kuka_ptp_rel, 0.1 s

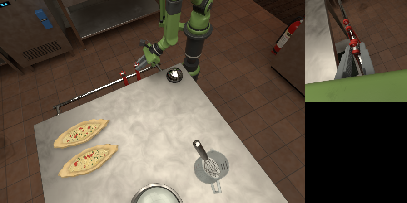R joints 20 38 137 -159 58 -19, 369 -252 918, 46 -66 -59, -82 -57 0, 20. Camera 899 68 1628, -44 -21 -87, -32 94 -6

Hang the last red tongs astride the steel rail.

PTP_REL {A1 -0.06, A2 0.10, A3 -0.08, A4 0.02, A5 0.12, A6 -0.15}
GRIP(48.1)
